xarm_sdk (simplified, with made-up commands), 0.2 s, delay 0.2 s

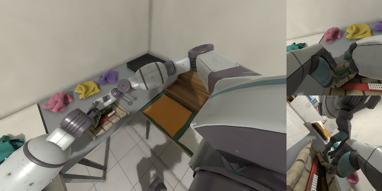R 635 -88 867, 39 38 -84, 4 90 43, 0, tips 21 47 154, 30 63 155, 6 59 154. L 618 -11 859, 12 -21 -97, -89 -45 -1, 32, tips 21 -32 153, 30 -84 154, 5 -84 154. Base. Head -45 48. Camera 186 -56 1408, 47 -47 -74, -71 -71 0
right.set_servo_cartesian([635.3, -87.8, 867.3, 153.0, 20.0, 167.9])
right.set_gripper_position(0)
right.move_thumb(20.8, 46.6, 153.9)
right.move_index(30.1, 62.8, 155.0)
right.move_middle(6.4, 59.5, 154.0)
left.set_servo_cartesian([618.5, -10.6, 858.6, -179.3, -13.6, -63.7])
left.set_gripper_position(225)
left.move_thumb(21.0, -31.8, 153.2)
left.move_index(30.1, -83.8, 154.4)
left.move_middle(5.4, -83.7, 154.3)
base.move(0.0, 0.0, 0.0)
head.move(-44.9, 48.1)

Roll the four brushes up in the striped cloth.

right.move_thumb(23.8, 68.6, 146.0)
right.move_index(28.9, 48.1, 149.3)
right.move_middle(6.7, 54.4, 151.4)
left.set_servo_cartesian([618.2, -12.3, 859.3, -180.0, -12.1, -64.2])
left.set_gripper_position(227)
left.move_thumb(21.1, -31.5, 153.2)
left.move_index(30.1, -83.9, 154.4)
left.move_middle(5.4, -83.8, 154.3)
base.move(-0.1, 0.0, 0.0)
